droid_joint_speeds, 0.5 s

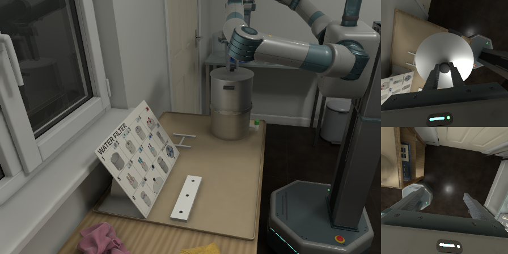R joints 130 65 -108 98 -71 106 -147, 525 -470 405, 0 0 -100, 0 -100 0, 128. L joints 104 28 -81 106 -74 101 -160, 536 86 354, 0 0 -100, -88 -48 0, 32. Torso joints 703. Base. Camera 363 1464 790, 24 -84 -48, -97 -25 -3

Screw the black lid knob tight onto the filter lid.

[0.00, 0.00, 0.00, 0.00, 0.00, 0.00, 0.00, 0.00, 0.01, -0.01, 0.01, -0.01, 0.01, 0.01, 0.00, 0.63, 0.000, 0.000, 0.000, 0.000]
